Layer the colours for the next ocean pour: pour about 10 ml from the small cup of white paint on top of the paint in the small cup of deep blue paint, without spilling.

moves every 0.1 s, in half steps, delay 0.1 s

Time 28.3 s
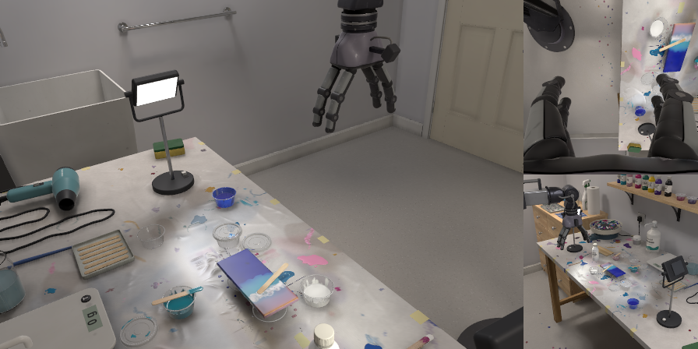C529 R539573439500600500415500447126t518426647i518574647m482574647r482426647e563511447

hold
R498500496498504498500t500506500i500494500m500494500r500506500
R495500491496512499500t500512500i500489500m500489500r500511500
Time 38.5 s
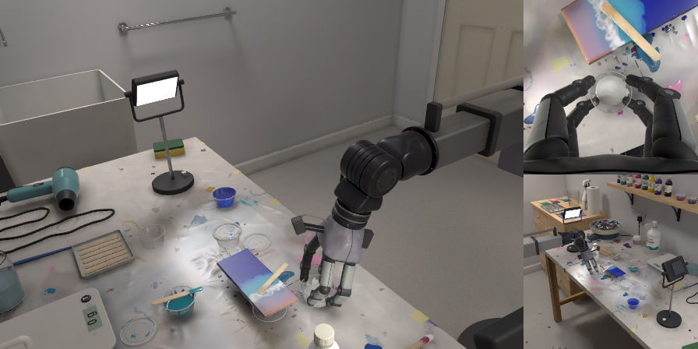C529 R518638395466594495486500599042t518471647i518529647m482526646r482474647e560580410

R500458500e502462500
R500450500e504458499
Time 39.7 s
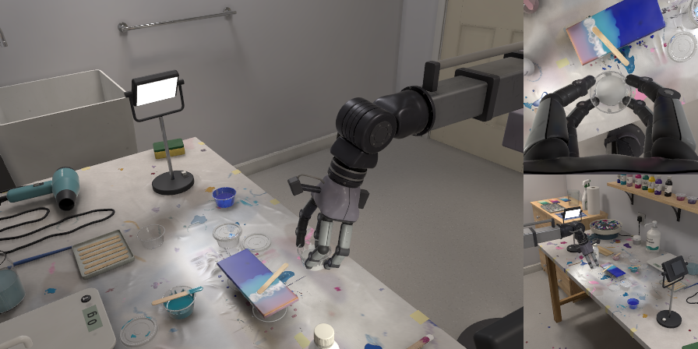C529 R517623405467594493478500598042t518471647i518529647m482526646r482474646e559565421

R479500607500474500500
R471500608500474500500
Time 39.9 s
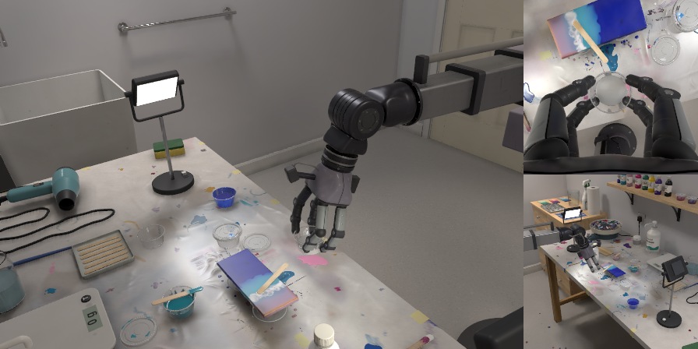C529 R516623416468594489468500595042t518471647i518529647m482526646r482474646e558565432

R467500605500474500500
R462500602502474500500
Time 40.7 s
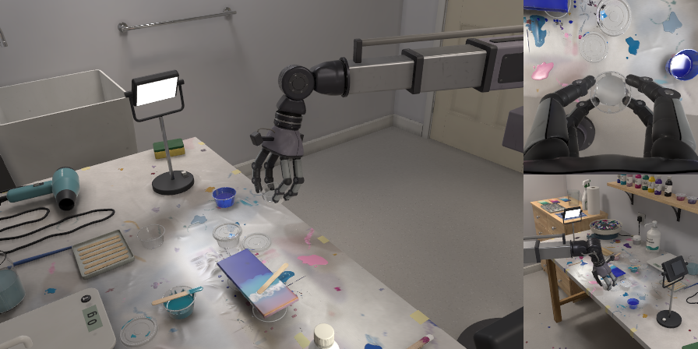C529 R497624460477595480433500575042t518471647i518529647m482526646r482474646e536566475

R427510576518474484500
R421510575522474483500
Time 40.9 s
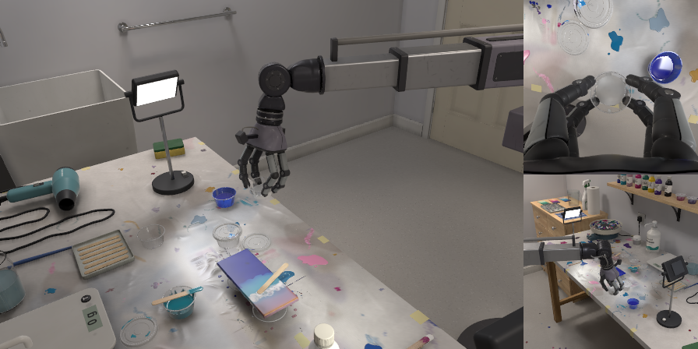C529 R490625469485597483426500568042t518471647i518529647m482526646r482474646e524565481

R422508568522476485500
R438504550519482488500
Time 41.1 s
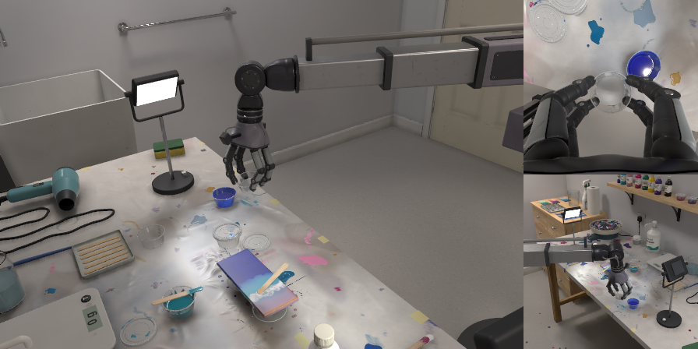C529 R481626478493599490420500560042t518471647i518529647m482526646r482474646e511565485

R456500534515488492500
R476500517509494495500
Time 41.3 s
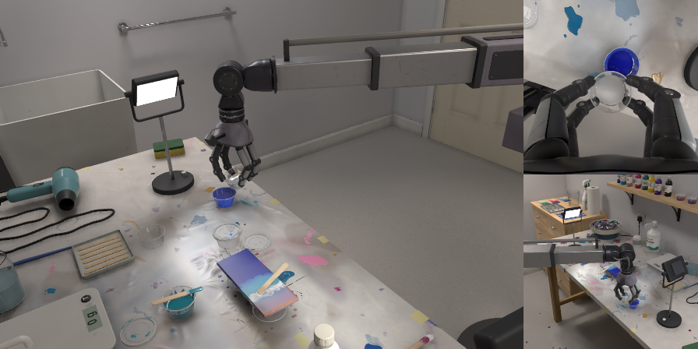C529 R474627484498600496416500554042t518471647i518529647m482526646r482474646e501566487

hold
R500500500
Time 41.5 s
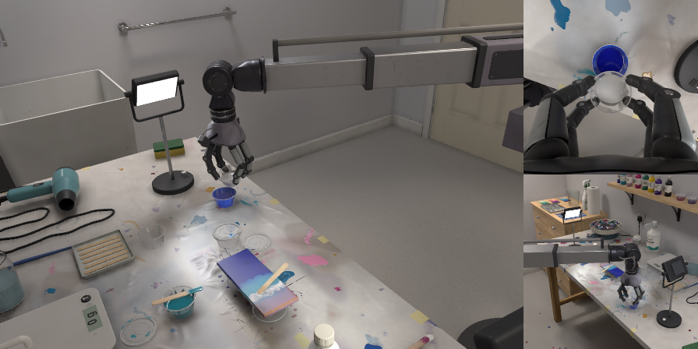C529 R471627487500600500414500551042t518471647i518529647m482526646r482474646e496565487

hold
hold
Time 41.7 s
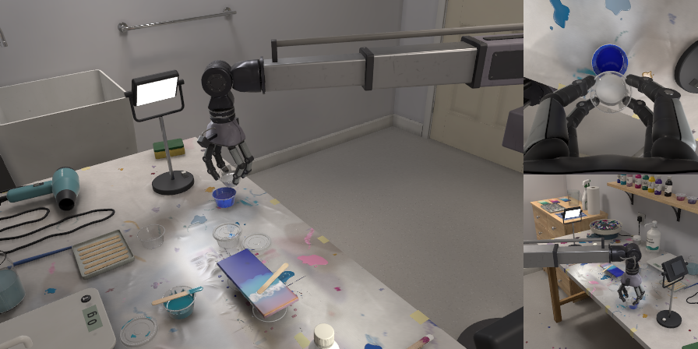C529 R471627487501600501414500551042t518471647i518529647m482526646r482474646e496566487

hold
hold
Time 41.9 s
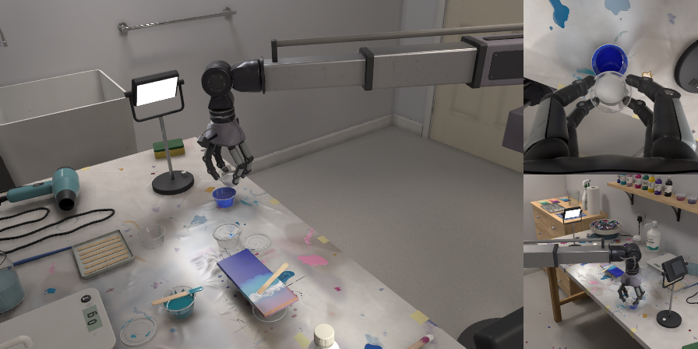C529 R471627487501600501414500551042t518471647i518529647m482526646r482474646e496566487

hold
hold
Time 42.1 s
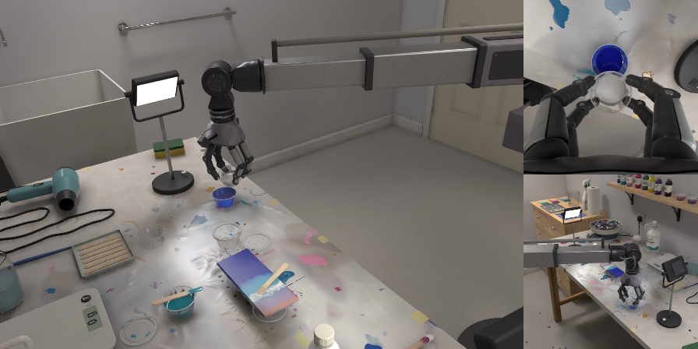C529 R471627487501600501414500551042t518471647i518529647m482526646r482474646e496566487

hold
hold
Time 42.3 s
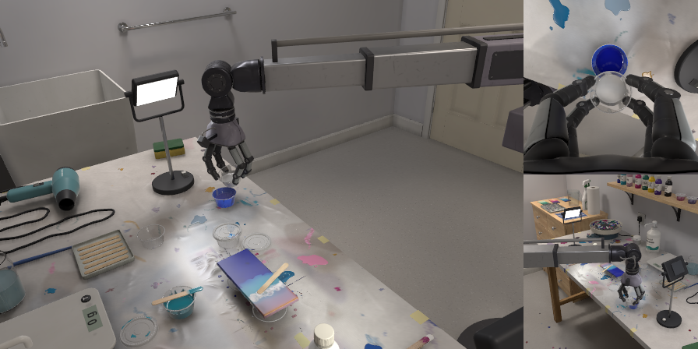C529 R471627487501600501414500551042t518471647i518529647m482526646r482474646e496566487

hold
hold
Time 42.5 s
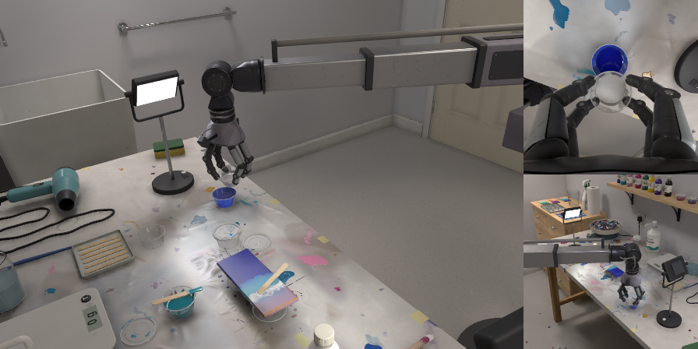C529 R471627487501600501414500551042t518471647i518529647m482526646r482474646e496566487

hold
hold
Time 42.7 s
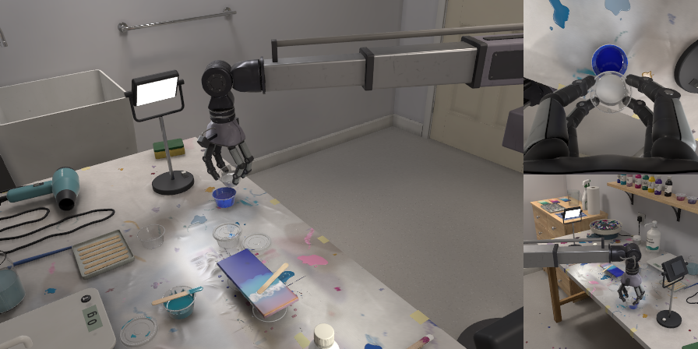C529 R471627487501600501414500551042t518471647i518529647m482526646r482474646e496566487

hold
hold
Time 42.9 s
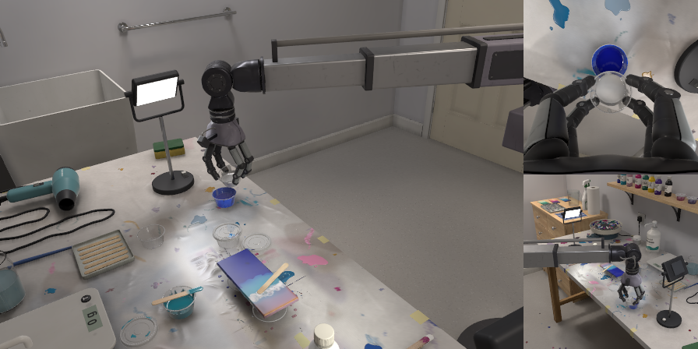C529 R471627487501600501414500551042t518471647i518529647m482526646r482474646e496566487

hold
hold
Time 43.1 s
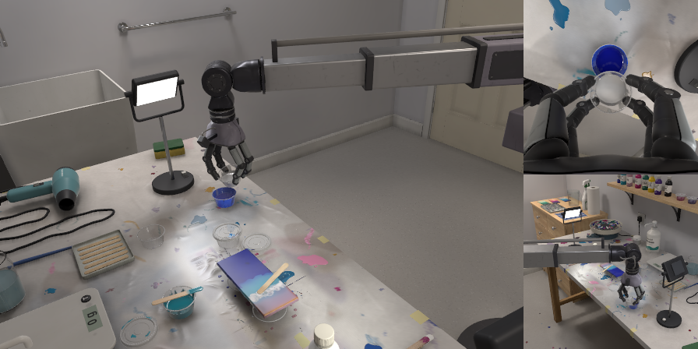C529 R471627487501600501414500551042t518471647i518529647m482526646r482474646e496566487

hold
hold
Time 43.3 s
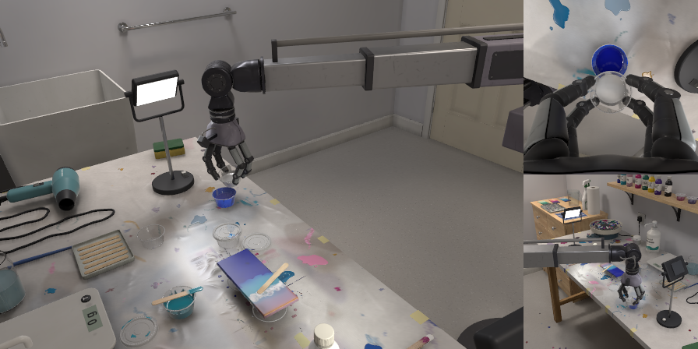C529 R471627487501600501414500551042t518471647i518529647m482526646r482474646e496566487

hold
hold
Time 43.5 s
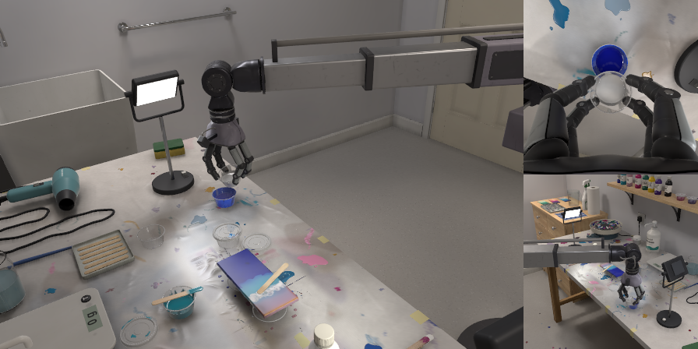C529 R471627487501600501414500551042t518471647i518529647m482526646r482474646e496566487

hold
hold
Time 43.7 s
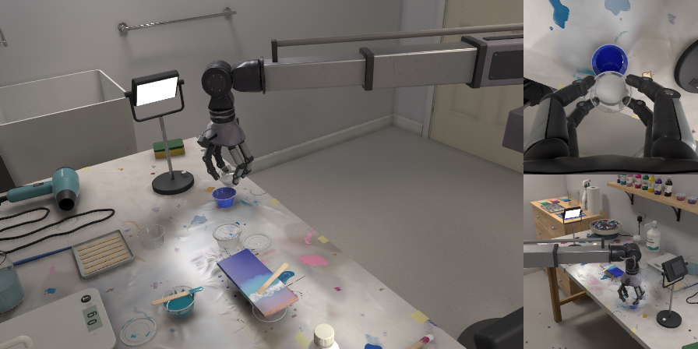C529 R471627487501600501414500551042t518471647i518529647m482526646r482474646e496566487

hold
R498498496511500495500
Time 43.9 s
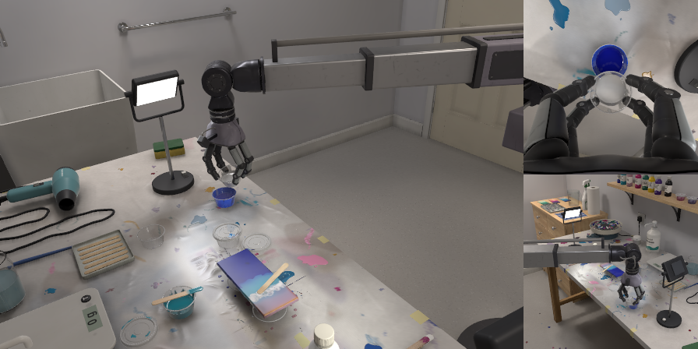C529 R471627487501600501414500551042t518471647i518529647m482526646r482474646e496566487

R495496491523500487500
R494492487528500482500
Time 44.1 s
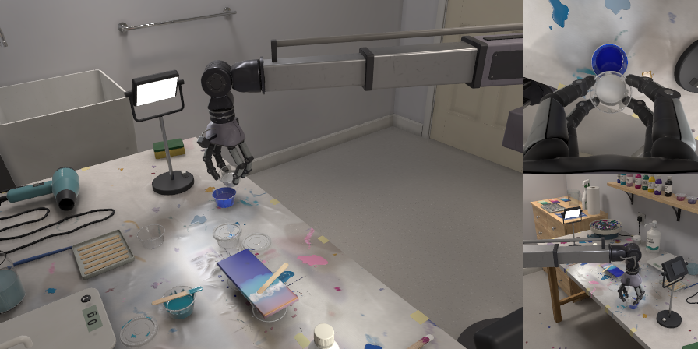C529 R471627487501600501414500551042t518471647i518529647m482526646r482474646e495566485

R495490491526500485500
R497490494519500490500
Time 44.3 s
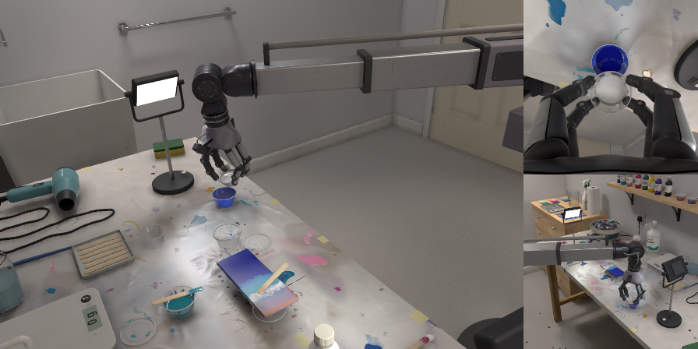C529 R471626486507599511414500551042t518471647i518529647m482526646r482474646e490565478

R498494498511500493500
R500496500507500495500
